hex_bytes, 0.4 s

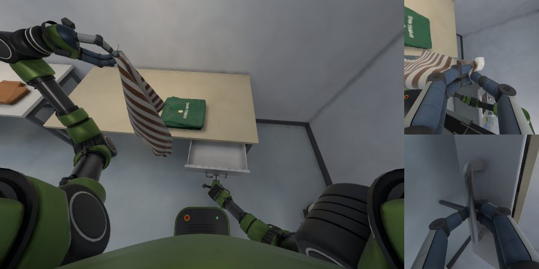R 98 1003 285, 10 58 81, 6 -82 57, 0, tips 0 -2 142, 12 1 144, -12 1 144. L -277 244 451, 83 47 29, 53 -82 -20, 0, tips 0 5 142, 12 -7 144, -12 -6 144. Base. Head 0 57. Camera 1714, 0 84 54, 100 0 0

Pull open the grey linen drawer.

7FC7B9799800800800FFF800800800800800800800800800800800800800800800FFF800800800800800800800800800800800800800800
